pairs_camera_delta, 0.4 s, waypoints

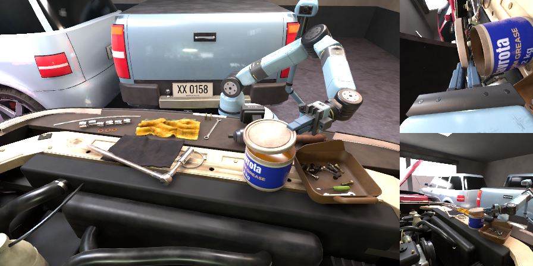R 285 -10 681, -89 38 -26, 14 77 63, 12. Camera 562, -1 -81 -59

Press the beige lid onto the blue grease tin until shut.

position x=+3 y=+26 z=-5 rotation rx=+0.0 ry=+0.0 rz=+0.1 grip=-12
